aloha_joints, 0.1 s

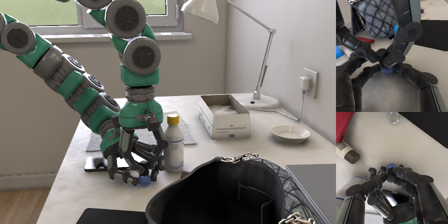R joints -19 15 29 15 -42 22 172, 659 -389 50, 0 0 -100, -100 3 0, 9, tips 0 -17 145, 12 10 146, -12 9 146. L joints -63 26 27 13 74 19 -51, 650 -388 18, 8 -92 -38, -98 1 -22, 35, tips 0 12 143, 12 -51 147, -12 -29 148. Camera 407 -1041 390, 41 86 -30, 90 -44 -2
[-1.096, 0.446, 0.473, 0.226, 1.289, 0.334, -0.893, 0.28, 0.000, 0.012, 0.143, 0.012, -0.051, 0.147, -0.012, -0.029, 0.148, -0.331, 0.258, 0.503, 0.258, -0.725, 0.385, 3.007, 0.07, 0.000, -0.017, 0.145, 0.012, 0.010, 0.146, -0.012, 0.009, 0.146]

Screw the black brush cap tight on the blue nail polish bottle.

[-1.094, 0.445, 0.472, 0.226, 1.289, 0.334, -0.889, 0.16, 0.000, -0.001, 0.137, 0.012, -0.051, 0.147, -0.012, -0.004, 0.140, -0.329, 0.258, 0.504, 0.259, -0.725, 0.384, 3.002, 0.00, 0.000, -0.002, 0.139, 0.012, 0.000, 0.142, -0.012, -0.003, 0.142]
